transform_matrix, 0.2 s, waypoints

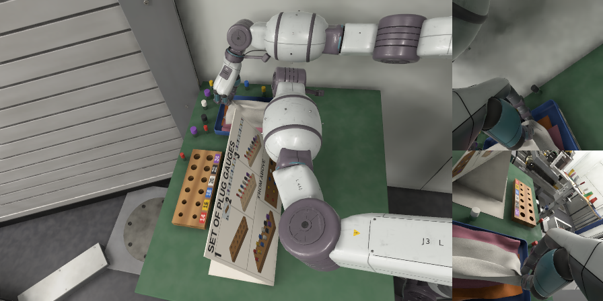R 921 -77 86, 17 -16 -97, 17 98 -14, 0, tips 22 50 151, 30 68 154, 6 66 153. L 740 -143 85, 16 7 -99, -47 88 -1, 0, tips 21 -49 151, 30 -68 153, 6 -67 153. Base. Camera 422 521 945, 38 -39 -84, -84 -52 -14
right matrix: -0.972 0.167 0.167 0.921 0.140 0.977 -0.164 -0.077 -0.190 -0.136 -0.972 0.086; gripper: 0.000; thumb: 0.022 0.050 0.151; index: 0.030 0.068 0.154; middle: 0.006 0.066 0.153
left matrix: -0.870 -0.467 0.155 0.740 -0.463 0.884 0.067 -0.143 -0.169 -0.013 -0.986 0.085; gripper: 0.000; thumb: 0.021 -0.049 0.151; index: 0.030 -0.068 0.153; middle: 0.006 -0.067 0.153
base: 0.000 0.000 0.000

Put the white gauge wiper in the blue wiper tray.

right matrix: -0.965 0.187 0.184 0.924 0.148 0.967 -0.210 -0.086 -0.217 -0.175 -0.960 0.073; thumb: 0.023 0.063 0.146; index: 0.030 0.058 0.150; middle: 0.007 0.065 0.152
left matrix: -0.868 -0.467 0.171 0.743 -0.468 0.883 0.034 -0.150 -0.167 -0.050 -0.985 0.072; thumb: 0.023 -0.062 0.147; index: 0.029 -0.058 0.150; middle: 0.006 -0.063 0.151
